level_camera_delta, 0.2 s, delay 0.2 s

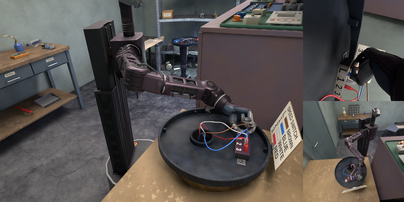R 281 465 536, 3 49 -87, 100 -5 1, 0, tips 11 31 89, 15 47 93, 5 37 53, -8 36 47, -19 35 43. Base. Camera 575, -4 51 86, 100 7 0

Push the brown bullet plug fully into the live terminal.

R499502500501500501500t500499500i500500500m500500500r500500501l501500500 B500500500
